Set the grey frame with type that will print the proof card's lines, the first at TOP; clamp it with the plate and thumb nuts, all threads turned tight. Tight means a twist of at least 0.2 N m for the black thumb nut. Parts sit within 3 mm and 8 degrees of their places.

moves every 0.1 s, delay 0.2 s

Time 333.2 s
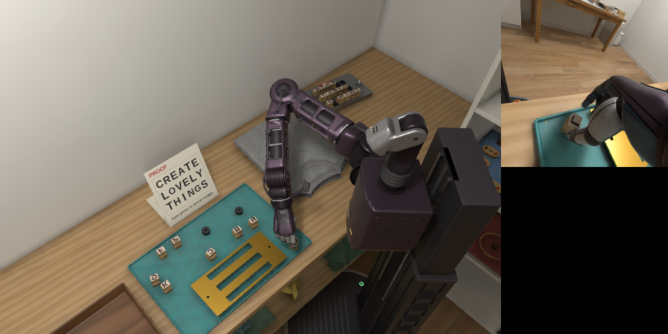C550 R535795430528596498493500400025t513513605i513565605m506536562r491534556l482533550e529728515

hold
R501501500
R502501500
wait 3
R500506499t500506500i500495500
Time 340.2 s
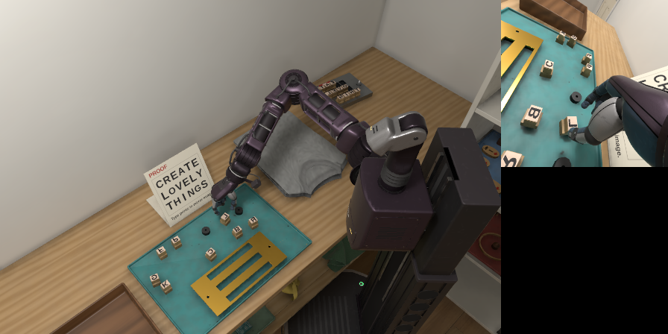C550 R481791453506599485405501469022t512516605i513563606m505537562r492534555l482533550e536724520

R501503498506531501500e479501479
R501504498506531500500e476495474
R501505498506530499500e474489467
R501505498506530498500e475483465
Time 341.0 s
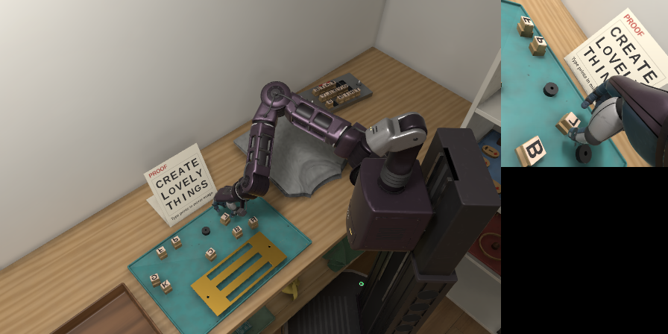C550 R481794453499600498411500546022t512516605i513563606m505537562r492534555l482533550e521721503

hold
hold
hold
R501506499500501500500t501505500i500494500e498498495
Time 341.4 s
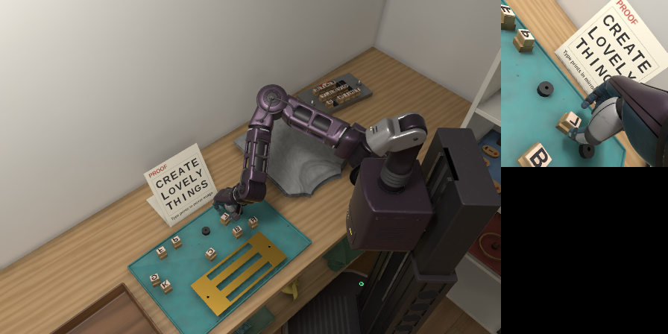C550 R481795453500600500417500556022t512516605i513563606m505537562r492534555l482533550e517718497

R501512498e496496490
R501514499500502499500t500505500i500494500e495497488
R500510499t500505500i500494500e496499490
R500505500t500504500i500494500e498499495
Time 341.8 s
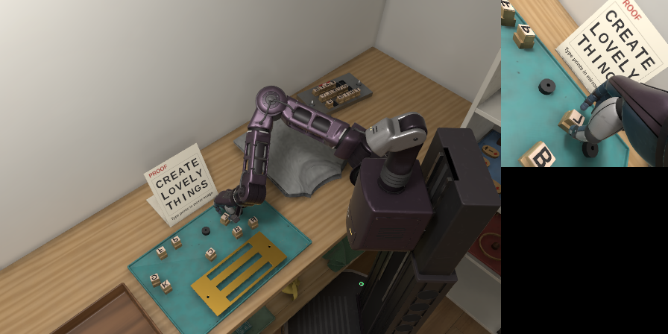C550 R481798453500600500418500557016t513519605i513558606m505537562r492534555l482533550e517718495

R501502499t500505500i500493500
Rt500504500i501493500
Ri500496500
Rt500505499i501494498m500500499
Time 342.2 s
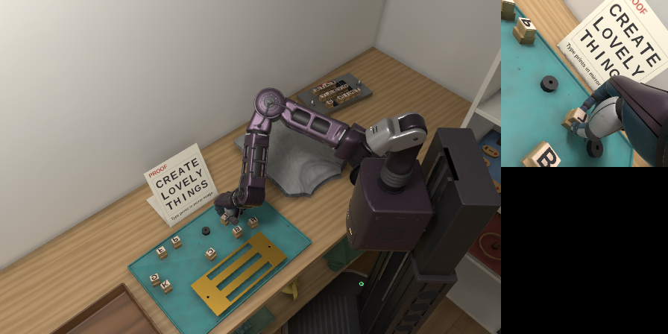C550 R481800453501600500419501558009t513523605i513553606m505537562r492534555l482533550e515717493

R501499499t500508497i501491496m500500497r500500497l500500498
R501496499l501500498
R501490499t501511497i502490497m500500497e502489498
R501482499t501510498i501491498m500500497r500500498l501501498e504483497
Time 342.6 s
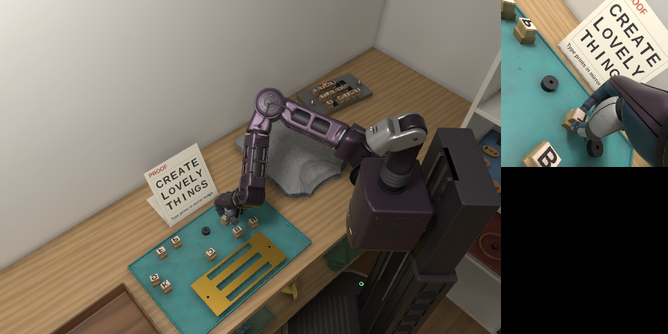C550 R481800453501600500419501558007t513524605i513550605m505537561r492534554l482533549e515717493

R501477499r500500498l500500498e507475498
R501475500e508473496
R500476500m500500497r500500498l500500498e508476497
R501484499
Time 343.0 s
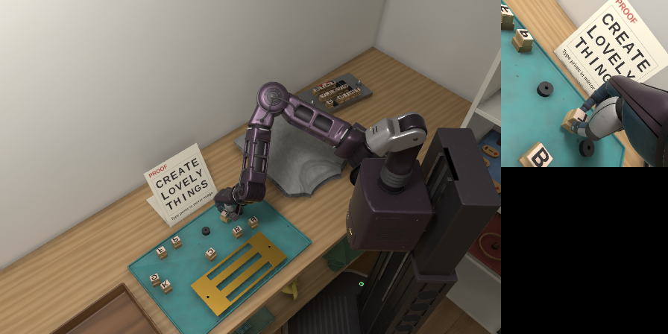C550 R481793453501600500419501558007t512524605i513551606m505537557r492534551l482533546e517711492

R501493499
Rr500501499l500501499
hold
hold
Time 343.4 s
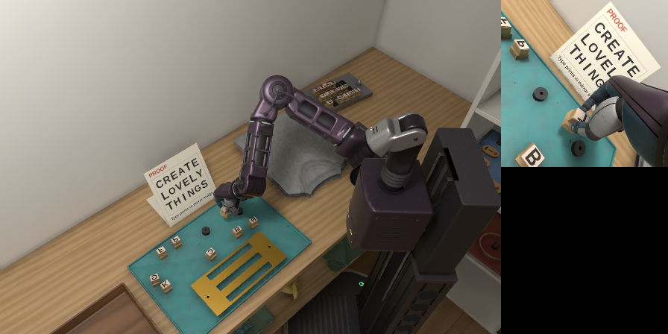C550 R481788453501600500419501558007t512524605i513550606m505537555r492534550l482534545e519705491

R501496504
R501492511r500501499
R503492524
R504496536
R507499551500501500500e528500542
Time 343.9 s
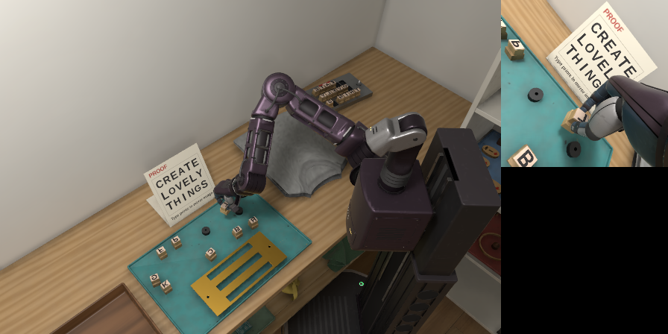C550 R481787456501600500419501558007t512524605i513550606m505537555r492535549l482534544e520704493

R510499563500502500500e538504551
R514499568500502500500e548517560
R516500567500502500500e556533563
R518500568501503500500e563544559
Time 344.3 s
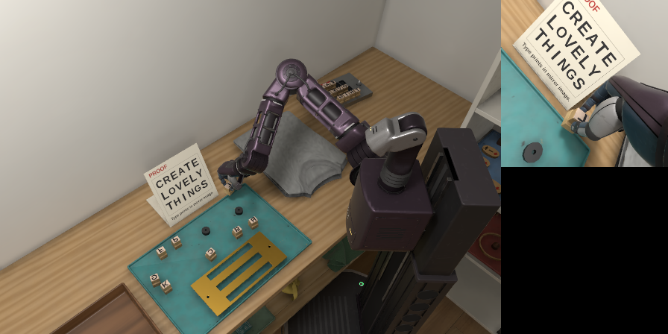C550 R484786476501600499419501559007t512524605i513550606m505537555r492536548l482534544e531704509

R520500567501503500500e568549550
R522500566501503500500e569550538
R525500565500503500500e570547528
R529500565500504500500
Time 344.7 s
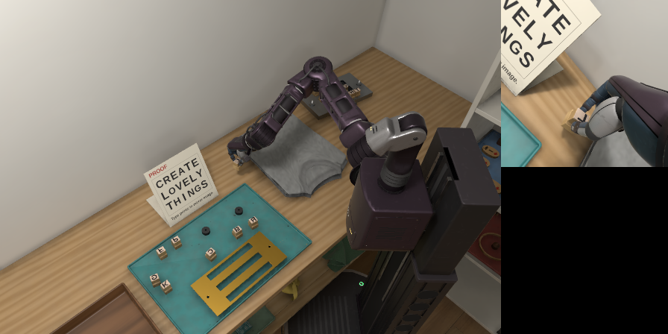C550 R491786503501600499421501562007t512524605i513550606m505537555r492536548l482534544e555719531

R532500564501504501500
R536500561501504501500
R540500558501504500500e558525496
R544500556501504500500e557519492
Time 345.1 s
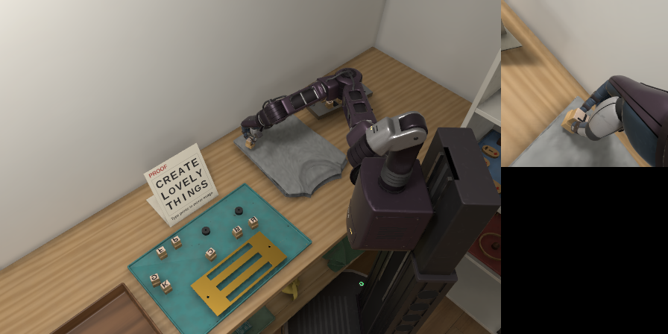C550 R503786528500600500424500565007t512524605i513550606m505537555r492536548l482534544e581736538

R546500553501504499500e550516489
R549500551500505500500e547516486
R549499548500505500500t502510498e542516484
R552500548500505500500e538513483
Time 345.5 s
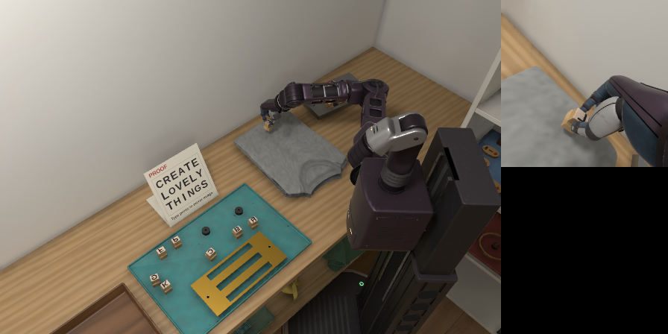C550 R518786547500600500428500569007t512524605i513550606m505537555r492536548l482534544e603744535

R551500547501504500500e532509484
R552500547501504500500e528506485
R553500546501505499500e522505487
R553500546500505499500
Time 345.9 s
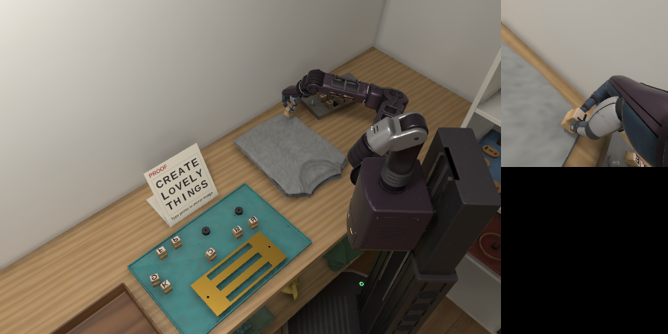C550 R540786569500600500432500574007t513525605i513551606m505537555r492536548l482534544e618749529

R553500546500505500500
R553499547501505500500
R553499547501505500500e501500499
R553500546501505499500e495500503
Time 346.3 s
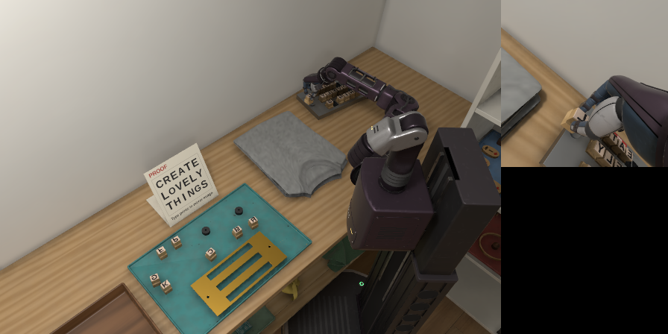C550 R561786587500600499437501578007t513525605i513551606m505537555r492536548l482534544e626750524

R552500545501505499500e489498507
R554501542501505499500
R555502539501505499500
R550504529501505499500
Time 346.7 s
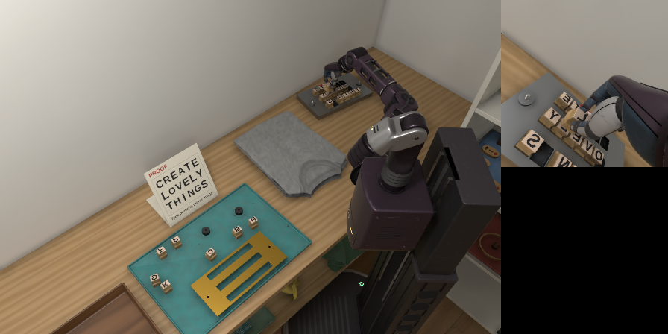C550 R580786602500600499442500581007t513525605i513551606m505537555r492536548l482534544e625750525

R541504519501504499500
R529504511
R518503506
R507501502500501499500
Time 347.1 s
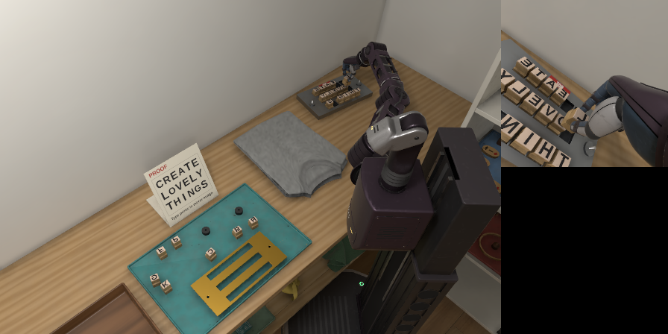C550 R602788615499600500447500585007t513525605i513551606m505537555r492536548l482534544e618747529

hold
hold
hold
hold
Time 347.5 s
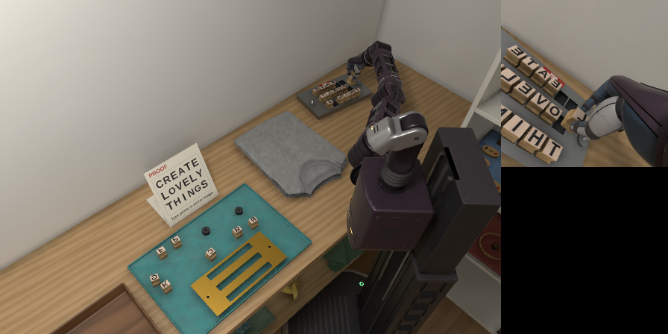C550 R606789616500600499448500585007t513525605i513551606m505537555r492536548l482534544e615745531

R498499498
R497499497
R497499497
hold
R498499498t500509498i502490497
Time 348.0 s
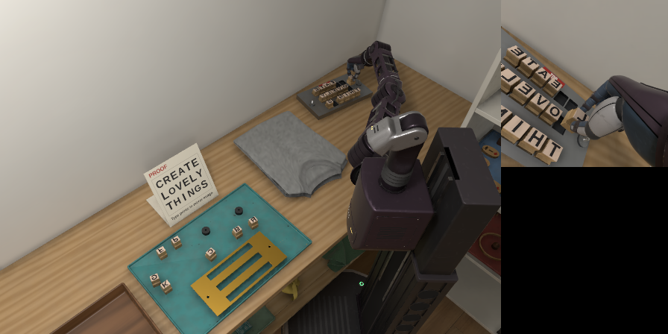C550 R605789616500600500448501585007t513525605i513551606m505537555r492536548l482534544e615745531

hold
hold
R499502498501500500500
R499506499
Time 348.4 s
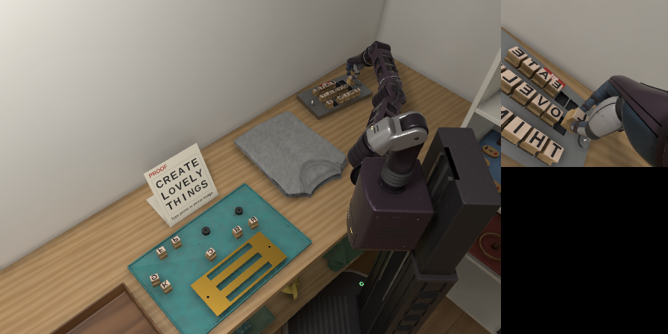C550 R605789616500600500448500585007t513524605i513551606m505537555r492536548l482534544e615746531

R499512499
R498515499
R498516498
R499513498501500500500
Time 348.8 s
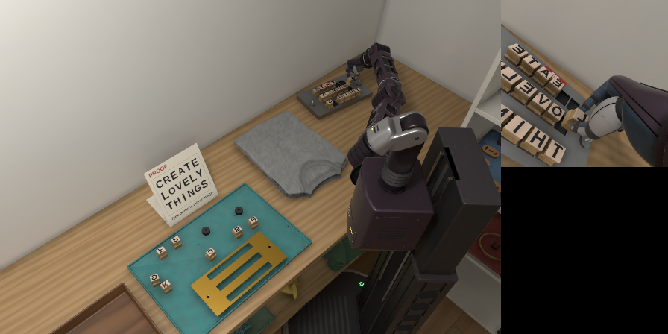C550 R605790616500600500448500585007t513524605i514550606m505537555r492536548l482534544e615747531

R499509498
R499506498
R499505498
R499503498
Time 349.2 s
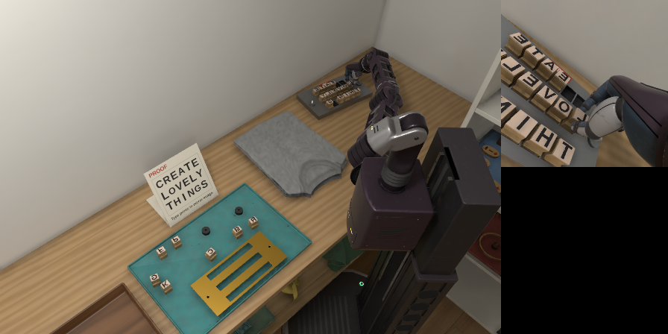C550 R605797616500600501448499585007t513524605i514550606m505537555r492536548l482534544e614750531

R499501498
hold
hold
Rt500505499i500495499
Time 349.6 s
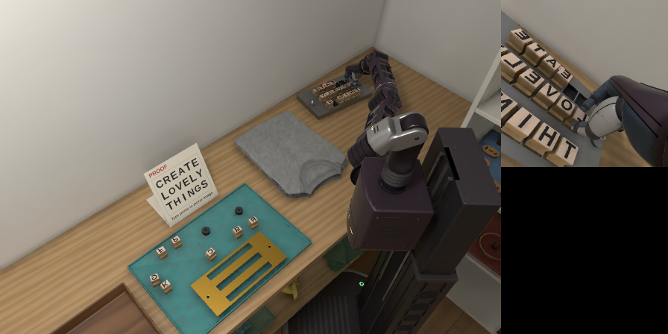C550 R605798616500600501448499585007t513524605i514550606m505537555r492536548l482534544e613750531

R499498498t500501500i500500501
R499495498t500498500i500502500
R499491498t500496500i500504499
R498484498t500490499i500511498m500500502r500500501l500500501
R498478497t500487499i499515499m500500504r500500503l500499503
R494477496500499500500t500493499i499511499
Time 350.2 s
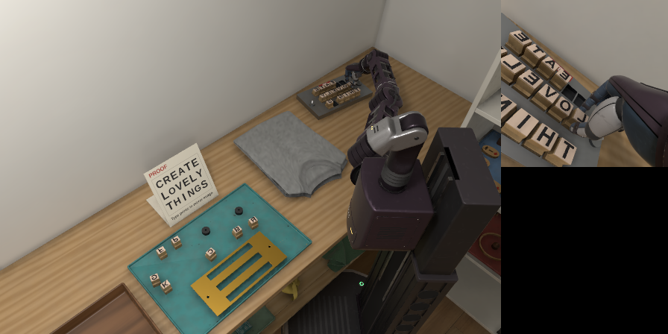C550 R605797616500600501448499585010t513522605i513552606m505537555r492536548l482534544e614750531

R488480495500497500500m500500505r499500503l500500503
R475484491500494500500t500501500m500500504l500500502
R464485486501492501500i500499500r500500502
R452484475501488501500l500500501
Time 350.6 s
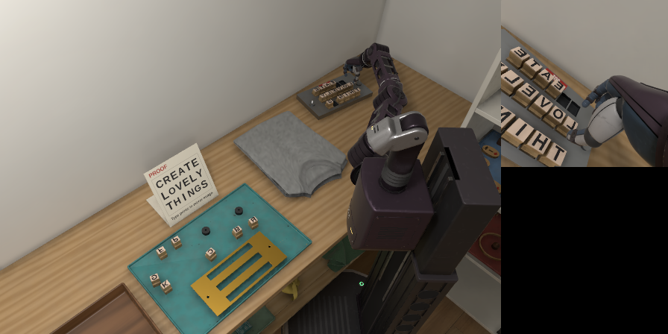C550 R604790616500600501447499585026t513512604i513565605m505537558r492536551l482533547e617747530

R446481465501485501500l500500501
R443479456501482501500r500500501
R444478452501482502500e509506494
R445478451501482502500r500499501l501500501e507497497
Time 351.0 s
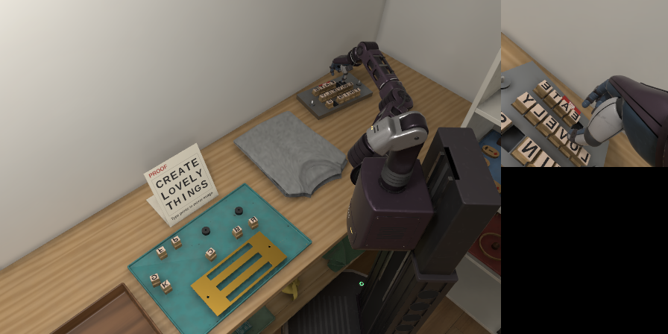C550 R587783608499600503435498576025t513513604i513565605m505537562r492535553l482533549e622749527

R449479455500484502500e503491500
R465486469499489502500
R483493485r500499501l500499500
hold
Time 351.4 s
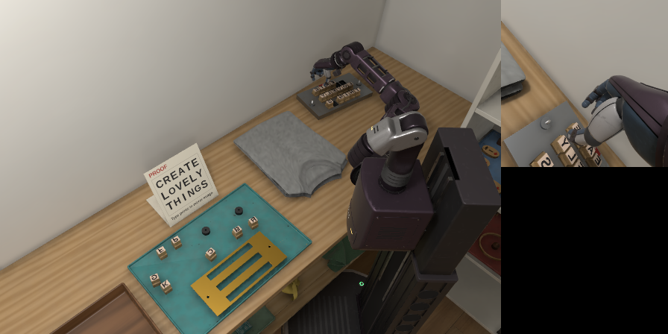C550 R566775591497600504420495559025t513513604i513565605m505537562r492535554l482533550e626748525

hold
hold
hold
hold
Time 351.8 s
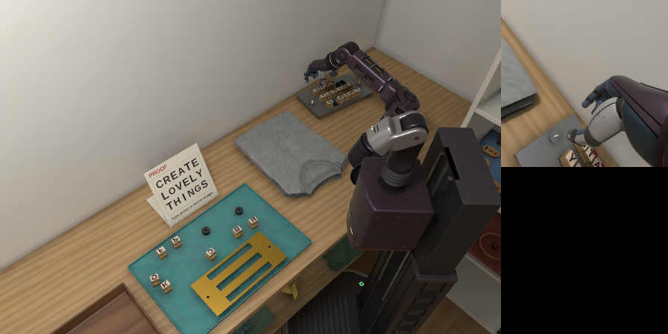C550 R562773587496600503417495556025t513513604i513565605m505537562r492534555l482532550e625747525

R499500500
hold
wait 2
R480491481501494500500
R460483464501488501500
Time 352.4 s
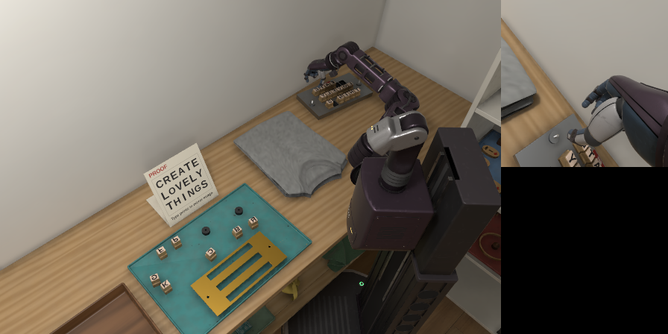C550 R562773588496600503417495556025t513513604i513565605m505537562r492534555l482532550e625747525

R446477452501484501500e489485509
R445478452501484501500e485483511
R445479451500484501500e479486513
R445480451500484502500
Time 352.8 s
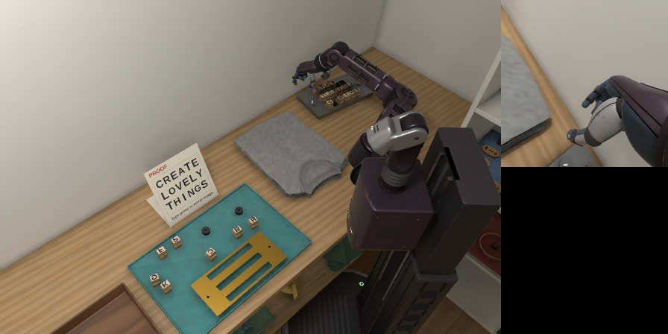C550 R547767575494600504410493543025t513513604i513565605m505537562r492534555l482532550e623745527

R445481452500484502500
R445481452500485502500
R445483451500485502500
R445484451500486501500
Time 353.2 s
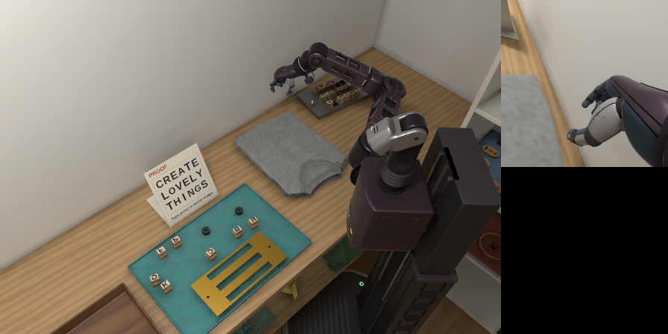C550 R526759557492600503403491523025t513513604i513565605m505537562r492534555l482532550e614740532

R445485451500486502500
R445487451500487502500
R445489450500487502500
R445490450500487501500
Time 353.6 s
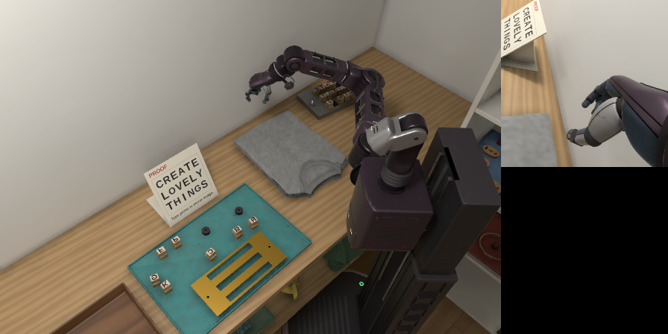C550 R504753539490599501401490504025t513513604i513565605m505537562r492534555l482532550e597735537

R445492450500488502500
R445494449500489502500e443487490
R446496448500490502500e442488486
R447497448500490502500e444489482
